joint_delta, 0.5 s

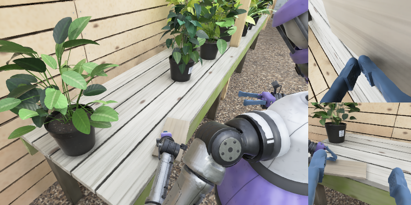R joints -1 16 -4 137 -104 63 -25, 388 -85 244, 41 91 -7, 89 -42 -19, 100. L joints -29 39 -2 135 11 -44 116, 403 297 45, 82 -14 -55, -54 10 -83, 0. Torso joints 235. Camera -227 489 720, 80 -18 -57, -21 -98 0

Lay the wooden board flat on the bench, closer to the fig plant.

L179367617498401950448500
